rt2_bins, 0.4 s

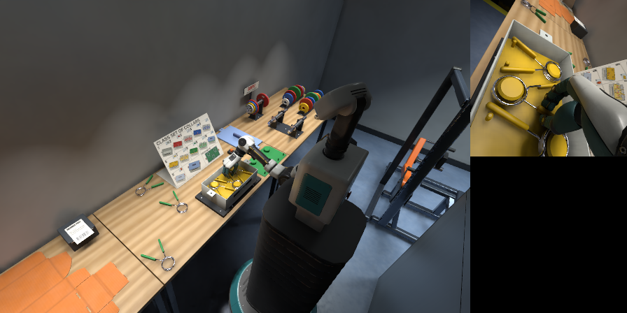R 494 -121 76, 1 3 -100, 32 95 4, 12, tips 15 33 125, 23 61 125, 7 60 126, -10 41 57, -22 41 51. Base. Camera -119 689 1099, 44 -61 -65, -78 -62 5

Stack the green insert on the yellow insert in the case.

0 128 128 143 128 128 128 202 128 129 128 128 127 128 128 128 128 128 128 131 129 127 131 128 128 128
